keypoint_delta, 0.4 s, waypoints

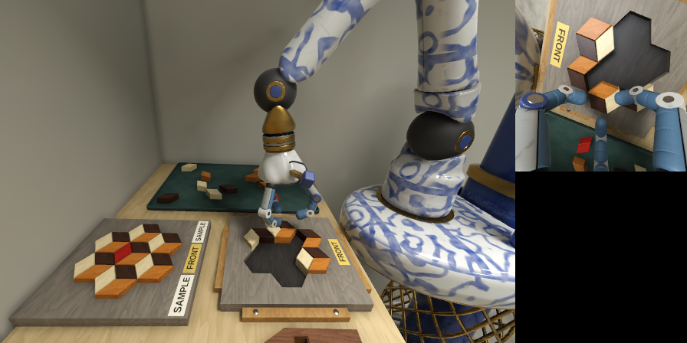R 72 282 400, 16 98 -9, -98 17 12, 44, tips 0 -30 133, 25 15 132, -26 15 132. Base. Camera 338, 2 41 91, 100 -5 0

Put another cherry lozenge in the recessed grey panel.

R467498645473510508482497518t500501500i500500500m500500500 B500500500
